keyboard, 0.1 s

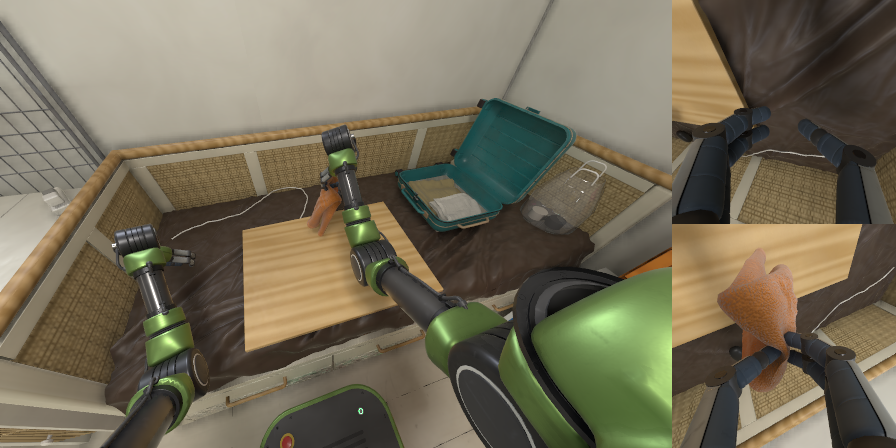R -26 506 685, -43 84 33, -90 -38 -21, 2, tips 0 -11 144, 12 8 146, -12 9 146. L -522 653 441, 18 90 40, -97 22 -7, 30, tips 0 24 145, 12 -23 146, -12 -23 146. Base. Head -18 46. Camera 793, 0 72 69, 100 0 0

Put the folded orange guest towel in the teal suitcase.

R> x2 B -2 -16 0.4
